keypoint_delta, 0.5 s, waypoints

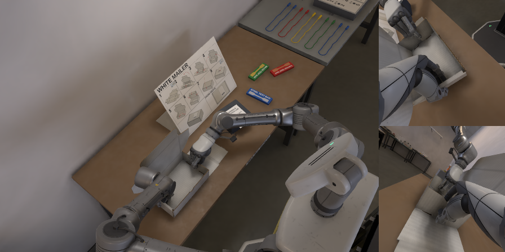R -56 1343 704, -30 89 -34, -62 -45 -64, 0, tips 19 44 122, 21 60 125, 7 48 68, -11 47 60. L -202 1335 536, -26 91 -31, -58 -40 -71, 16, tips 16 -35 132, 25 -66 133, 7 -68 133, -11 -45 63. Base. Camera 1376, -6 82 56, 100 7 0

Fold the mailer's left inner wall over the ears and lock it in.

R500506500502499498502499498t506510497i502485491m500500500r500500500 L505512507495491493475483469t501468487i499512497m499514496r500499498 B500500500
